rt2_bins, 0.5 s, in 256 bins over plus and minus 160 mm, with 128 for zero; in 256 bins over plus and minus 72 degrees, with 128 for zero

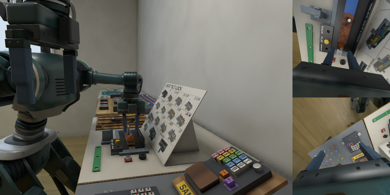R 334 -448 298, 0 0 -100, 0 100 0, 110. L 389 -5 88, 0 -1 -100, 95 31 0, 39. Base. Camera 518 -736 332, -9 99 -15, 100 9 1

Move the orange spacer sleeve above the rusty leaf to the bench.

0 128 128 128 128 128 128 0 128 128 101 128 128 128 164 128 128 128
